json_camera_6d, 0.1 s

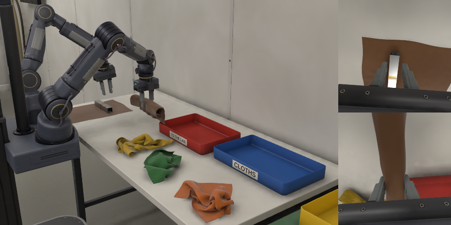R -103 -39 1877, 2 94 33, 83 -20 52, 34. L -325 -109 2109, 10 92 38, -83 29 -48, 30. Base. Camera 1504, -2 -94 -33
{"right": {"position": [-0.103, -0.039, 1.877], "rotation": [-0.555, -0.265, 0.789, 0.832, -0.199, 0.518], "gripper": 0.034}, "left": {"position": [-0.325, -0.109, 2.109], "rotation": [0.550, 0.264, -0.792, -0.829, 0.286, -0.481], "gripper": 0.030}, "base": [0.000, 0.000, 0.000]}

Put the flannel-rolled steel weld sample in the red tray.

{"right": {"position": [-0.078, -0.034, 1.860], "rotation": [-0.555, -0.264, 0.789, 0.832, -0.201, 0.517], "gripper": 0.025}, "left": {"position": [-0.325, -0.109, 2.110], "rotation": [0.550, 0.264, -0.792, -0.829, 0.286, -0.481], "gripper": 0.030}, "base": [0.000, 0.000, 0.000]}
